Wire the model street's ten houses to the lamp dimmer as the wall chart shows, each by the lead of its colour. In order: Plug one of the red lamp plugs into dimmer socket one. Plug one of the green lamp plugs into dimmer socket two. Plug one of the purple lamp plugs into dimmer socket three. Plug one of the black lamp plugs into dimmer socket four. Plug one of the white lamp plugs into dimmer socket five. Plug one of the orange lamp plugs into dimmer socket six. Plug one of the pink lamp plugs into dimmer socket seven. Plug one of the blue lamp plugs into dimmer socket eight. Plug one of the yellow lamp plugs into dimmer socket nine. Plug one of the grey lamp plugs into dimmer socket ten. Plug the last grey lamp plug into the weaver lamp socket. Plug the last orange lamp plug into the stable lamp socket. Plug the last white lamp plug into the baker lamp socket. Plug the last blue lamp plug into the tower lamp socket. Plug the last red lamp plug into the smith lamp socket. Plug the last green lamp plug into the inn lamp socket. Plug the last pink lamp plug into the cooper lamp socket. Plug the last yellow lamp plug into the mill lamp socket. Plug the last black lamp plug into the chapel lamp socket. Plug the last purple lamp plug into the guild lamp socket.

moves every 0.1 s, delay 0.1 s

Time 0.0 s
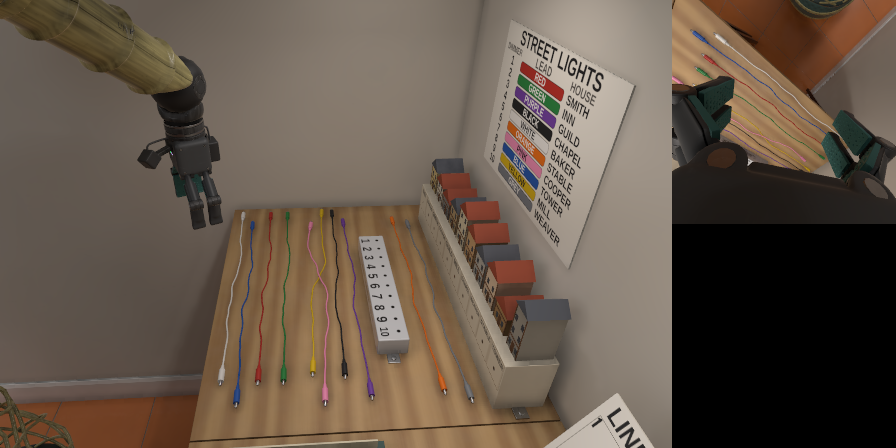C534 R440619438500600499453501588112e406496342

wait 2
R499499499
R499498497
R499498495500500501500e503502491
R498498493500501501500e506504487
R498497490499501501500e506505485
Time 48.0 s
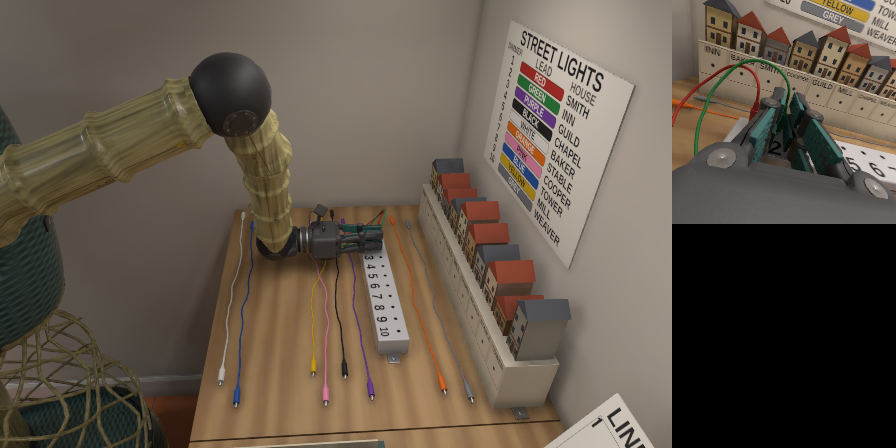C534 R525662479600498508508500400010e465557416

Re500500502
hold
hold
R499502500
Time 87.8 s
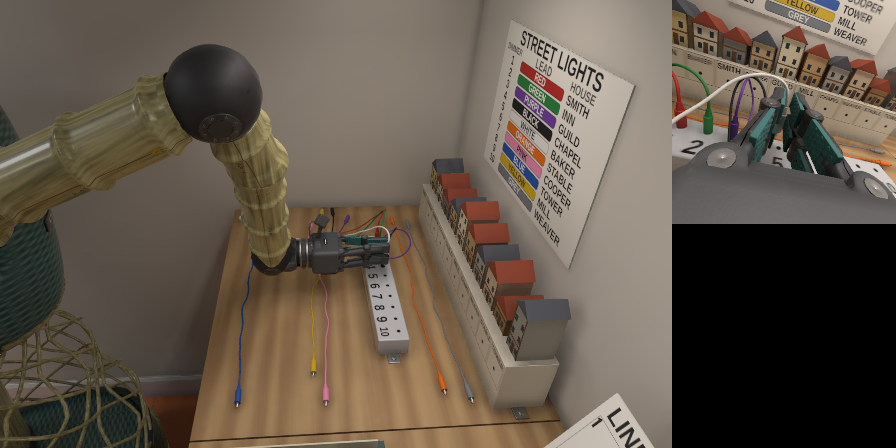C534 R527655456600500508508499400010e465549393

R500501500
R500503498501501500500
R500504497
R500505497
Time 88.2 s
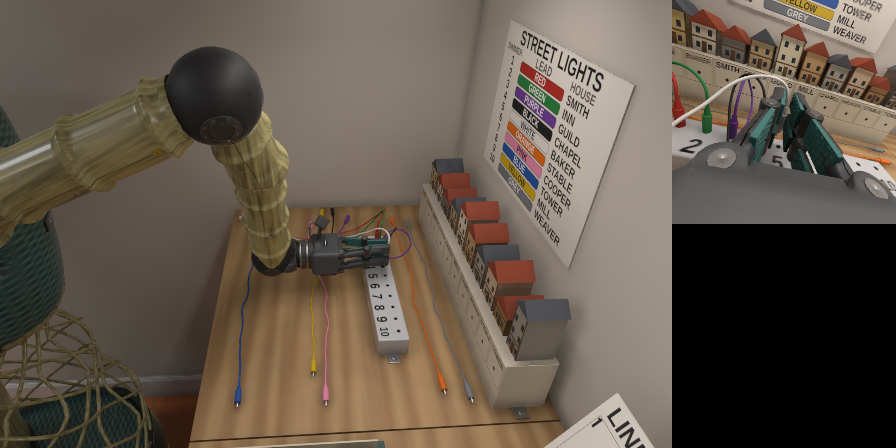C534 R527656456600500508508500400010e466550393

R500505497
R500505497
R501504498
R501504498
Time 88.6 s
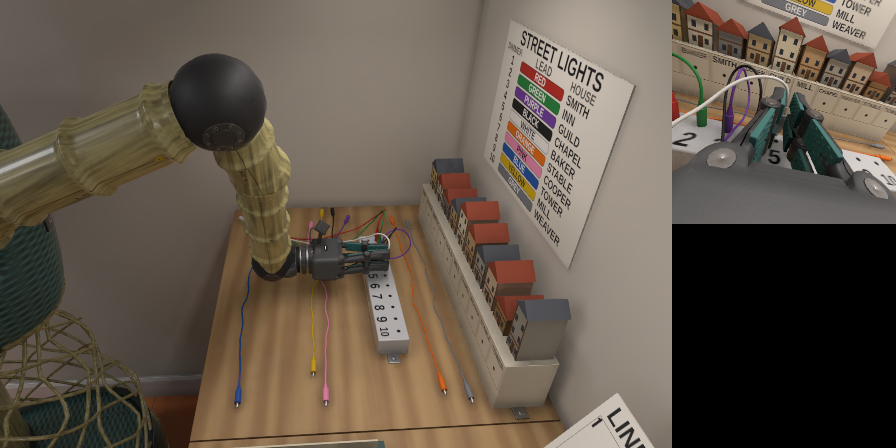C534 R527658454600500508508500400010e466552393

R500504498
R499505499
R499506500
R500506501
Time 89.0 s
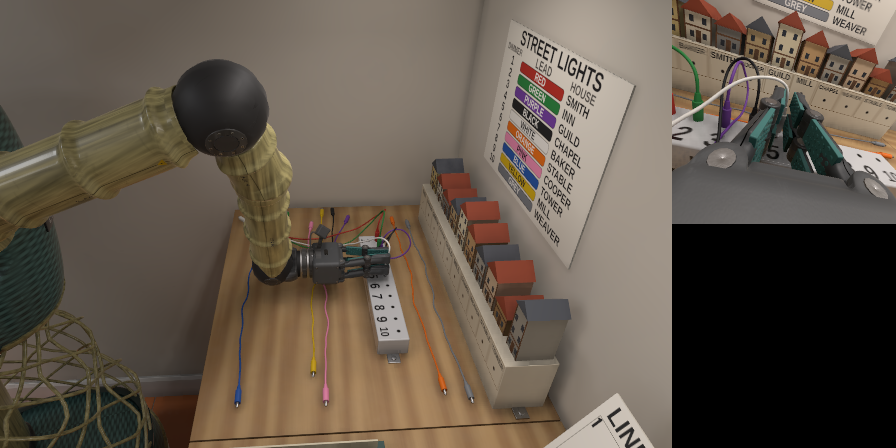C534 R527660454600499508508500400010e467554393

R500506500
R500507500
R500509500
R500510500e502506504
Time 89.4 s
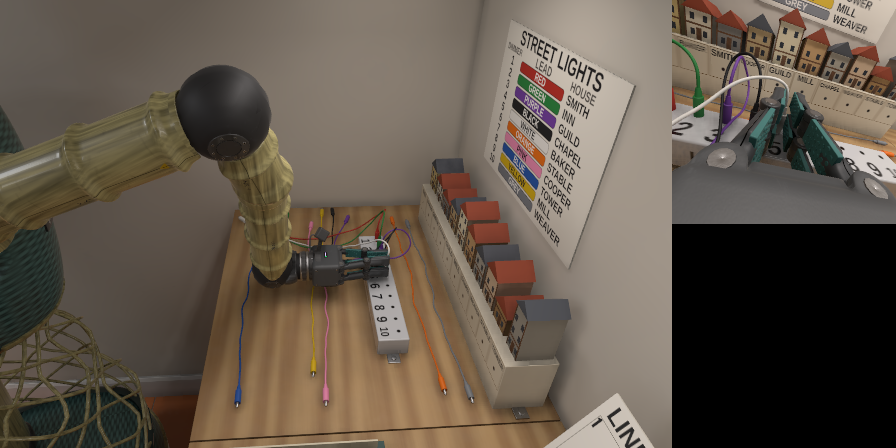C534 R527661454600498508508500400010e468556393

Re501503504
hold
R501506500
hold
hold
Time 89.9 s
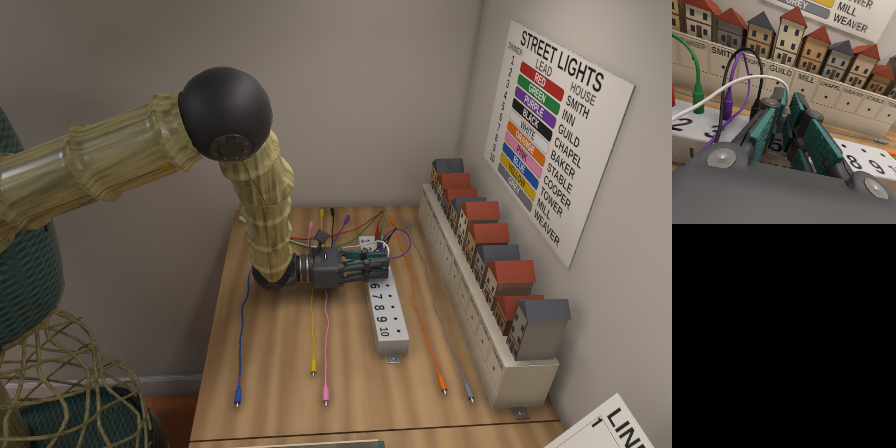C534 R527662454600498508508500400010e468556394

R500504500
R500501500500500502510
R499500500
hold
hold
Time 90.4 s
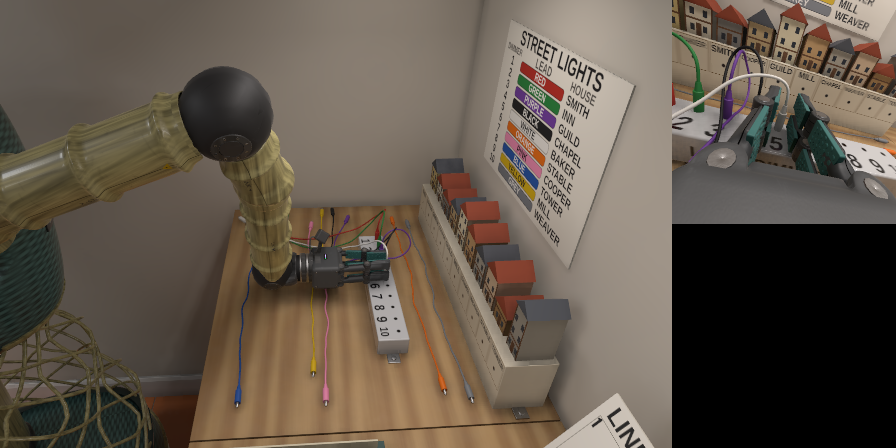C534 R527663454600500508508500400020e468555394

hold
R496499500
R491497500
R484488499
